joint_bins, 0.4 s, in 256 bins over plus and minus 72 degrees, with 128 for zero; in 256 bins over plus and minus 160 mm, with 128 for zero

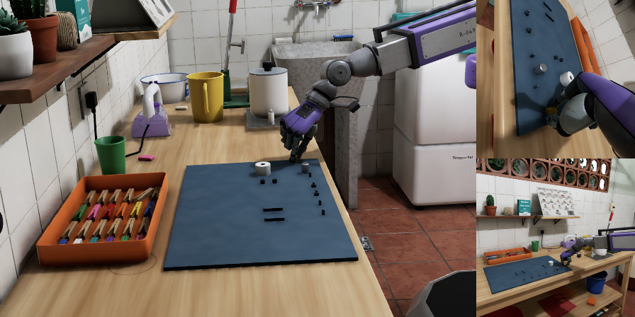R joints 17 77 67 11 -38 -44, 679 -170 27, 8 -28 -96, 97 25 0, 0, tips 15 36 122, 16 62 122, 7 32 75, -8 28 68, -17 30 59. Torso joints 687. Base. Camera 1528 1010 513, -47 -82 -32, -86 51 -6

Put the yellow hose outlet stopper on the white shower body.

128 128 128 128 128 128 1 128 128 128 128 128 128 128 128 126 128 128 126 129 129 127 128 128 128 128
